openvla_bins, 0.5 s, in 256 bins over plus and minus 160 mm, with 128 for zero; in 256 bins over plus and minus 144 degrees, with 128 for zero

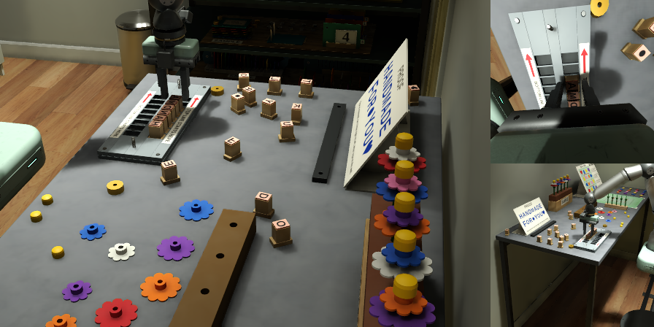R -153 -153 1394, 3 84 54, 97 11 -21, 37. Base. Camera 668, -3 -85 -53

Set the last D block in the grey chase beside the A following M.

160 152 68 127 101 111 86 128 128 128
